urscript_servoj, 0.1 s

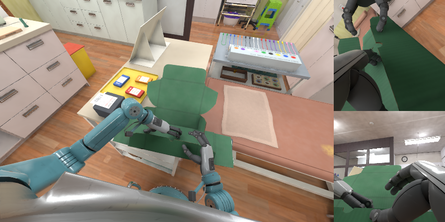R joints -22 12 -28 112 18 18 17, 358 -33 67, 62 69 -37, 69 -25 68, 48, tips 21 17 124, 21 80 126, 5 80 126. L joints 22 24 -31 108 56 -78 -52, 396 92 -4, 8 -1 -100, -5 100 -2, 96, tips 15 37 105, 21 -129 107, 4 -132 108. Torso joints 287. Base. Head 12 54. Camera 145 15 553, 58 12 -81, 21 -98 0
servoj([-0.3883, 0.2098, -0.4857, 1.9551, 0.3137, 0.3135, 0.2936]) # right
rq_move(128) # right
set_thumb([0.021, 0.017, 0.124]) # right
set_index([0.021, 0.080, 0.126]) # right
set_middle([0.005, 0.080, 0.126]) # right
servoj([0.3828, 0.4261, -0.5413, 1.8807, 0.9693, -1.3549, -0.8998]) # left
rq_move(0) # left
set_thumb([0.015, 0.037, 0.105]) # left
set_index([0.021, -0.129, 0.107]) # left
set_middle([0.004, -0.132, 0.108]) # left
set_torso([0.287])
set_base([0.000, 0.000, 0.0000])
set_head([0.2083, 0.9440])

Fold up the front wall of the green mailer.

servoj([-0.4234, 0.2744, -0.4991, 2.0316, 0.3293, 0.2803, 0.3202]) # right
rq_move(136) # right
set_thumb([0.013, 0.020, 0.123]) # right
servoj([0.3846, 0.4244, -0.5554, 1.8650, 0.9547, -1.3635, -0.9025]) # left
set_thumb([0.016, 0.035, 0.106]) # left
set_index([0.022, -0.129, 0.108]) # left
set_middle([0.007, -0.123, 0.113]) # left
